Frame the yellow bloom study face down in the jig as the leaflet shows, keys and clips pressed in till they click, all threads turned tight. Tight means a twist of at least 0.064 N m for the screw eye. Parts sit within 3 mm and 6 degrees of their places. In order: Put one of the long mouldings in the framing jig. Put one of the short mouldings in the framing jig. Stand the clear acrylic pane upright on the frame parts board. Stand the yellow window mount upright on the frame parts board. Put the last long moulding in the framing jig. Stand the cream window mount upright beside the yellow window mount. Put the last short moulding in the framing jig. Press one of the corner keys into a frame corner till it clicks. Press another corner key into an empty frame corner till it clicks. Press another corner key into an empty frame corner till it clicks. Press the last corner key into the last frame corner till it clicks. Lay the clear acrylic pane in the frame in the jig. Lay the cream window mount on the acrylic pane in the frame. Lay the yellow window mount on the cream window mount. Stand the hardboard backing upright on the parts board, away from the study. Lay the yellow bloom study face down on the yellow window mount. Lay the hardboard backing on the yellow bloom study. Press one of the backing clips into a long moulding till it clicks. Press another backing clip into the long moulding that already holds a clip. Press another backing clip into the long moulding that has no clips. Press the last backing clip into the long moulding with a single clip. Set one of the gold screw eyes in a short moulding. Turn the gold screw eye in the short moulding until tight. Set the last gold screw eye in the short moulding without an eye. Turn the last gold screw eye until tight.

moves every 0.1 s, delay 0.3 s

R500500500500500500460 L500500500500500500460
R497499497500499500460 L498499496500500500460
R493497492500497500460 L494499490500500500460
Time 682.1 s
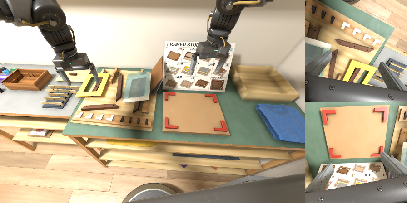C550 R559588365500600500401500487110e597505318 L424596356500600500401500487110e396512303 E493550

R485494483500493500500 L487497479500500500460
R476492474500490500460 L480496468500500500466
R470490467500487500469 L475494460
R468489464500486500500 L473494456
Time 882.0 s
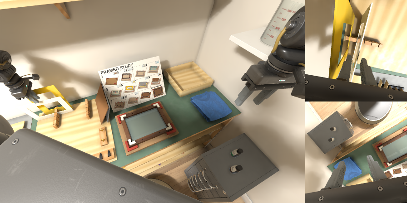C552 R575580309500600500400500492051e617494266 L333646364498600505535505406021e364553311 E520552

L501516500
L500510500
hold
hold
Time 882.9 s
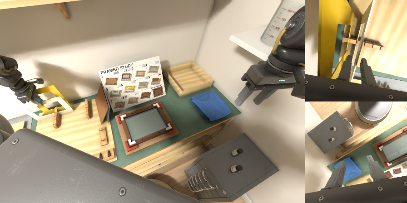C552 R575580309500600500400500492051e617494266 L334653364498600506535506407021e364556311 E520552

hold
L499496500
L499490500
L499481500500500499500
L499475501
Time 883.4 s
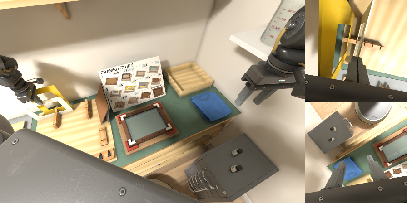C552 R575580309500600500400500492051e617494266 L333652364498600506535506407002e364556311 E520552

L499475501
L501481500499500500500
L506487500499500498500
L513491499500500496500
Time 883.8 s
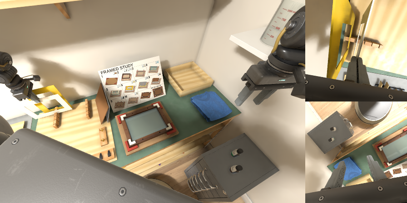C552 R575580309500600500400500492051e617494266 L333646364499600506535506407002e363553310 E520552

L524491496500499492500
L533490492500499490500
L539488490501499488500
L541488488501498487500
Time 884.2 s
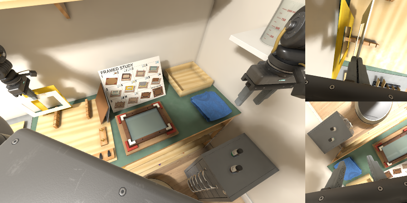C552 R575580309500600500400500492051e617494266 L335640364501600505535504407002e362551309 E520552

L538490488500498488500
L536492488500499489500
L538495486500500489500
L542497483500500488500
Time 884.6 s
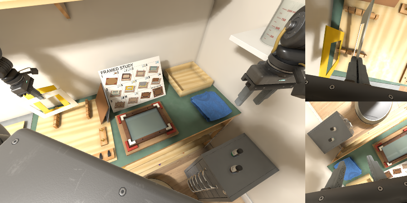C552 R575580310500600500400500492051e617494266 L350636361516598506537500407002e357552301 E520552

L546498480499501487500
L547498479499501488500
L546498479499501489500
L542497480499500491500
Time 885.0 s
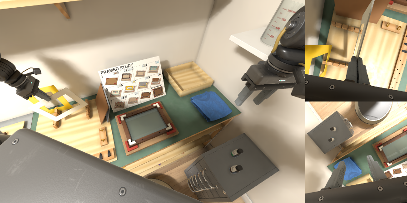C552 R575580309500600500400500492051e617494266 L365634355531595506538494408002e354554292 E520552

L536497482499500493500
L533497485
L531498487
L532498489
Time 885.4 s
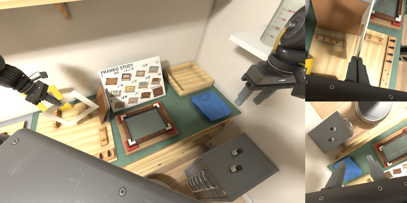C552 R575580309500600500400500492051e617494266 L383633347544590505535488407002e351556284 E520552

L535499490
L539498491500499500500
L543497492501499501500
L547496494502499502500
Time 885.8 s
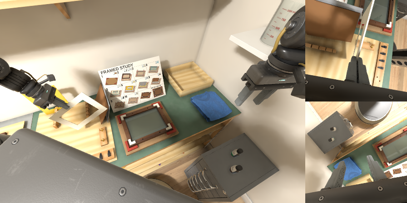C552 R575580309500600500400500492051e617494266 L396632342546589504535486407002e350557280 E520552

L550495497502498503500
L551495499502497504500
L550494502503496504500
L550494504504496505500
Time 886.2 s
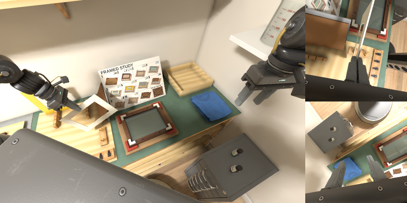C552 R575580310500600500400500492051e617494266 L413631339544589506537488408002e351556283 E520552

L549495506504497507500e531481557
L548496509504498509500e542476566
L548497512504498510500e556472571
L547500513504499512500
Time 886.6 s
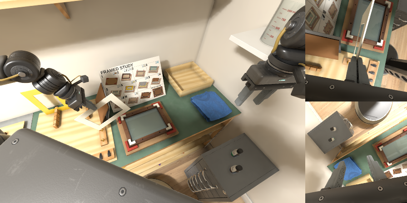C552 R575580309500600500400500492051e617494266 L433629339538592512542495409002e356552299 E520552

L547502514504500513500
L546506515504501514500
L544509515504501514500
L542513514505500513500e592491534
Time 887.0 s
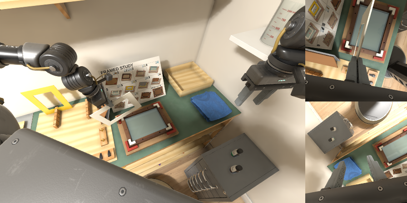C552 R575580309500600500400500492051e617494266 L452629343524595518544506410002e378542326 E520552

L538514512505499512500e584493524
L533513511505499510500e574498514
L528512508505500508500e561504508
L523514506505500507500e552508504
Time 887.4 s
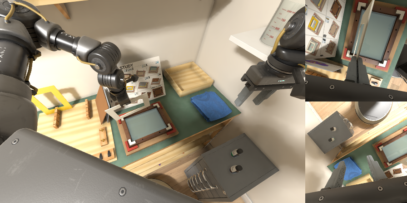C552 R575580309500600500400500492051e617494266 L470632350506597523541519411002e414536346 E520552

L517516504505500506500
L512518503504500504500
L507513501502500502500
hold
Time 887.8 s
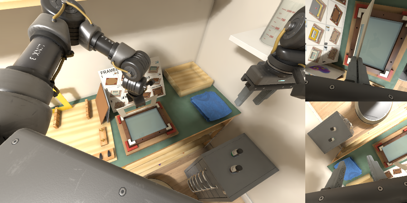C552 R575580309500600500400500492051e617494266 L482638353493595530539530413002e440537351 E520552

hold
hold
hold
hold
